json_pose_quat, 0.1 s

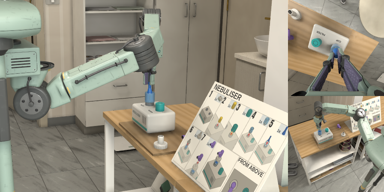R 741 212 191, 0 0 -100, -31 95 0, 9. Camera -118 -1419 624, 44 86 -26, 89 -45 2
{"arm": {"position": [0.741, 0.212, 0.191], "rotation": [0.001, -0.156, 0.988, 0.002], "gripper": 0.009}}

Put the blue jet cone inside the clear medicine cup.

{"arm": {"position": [0.741, 0.211, 0.188], "gripper": 0.007}}
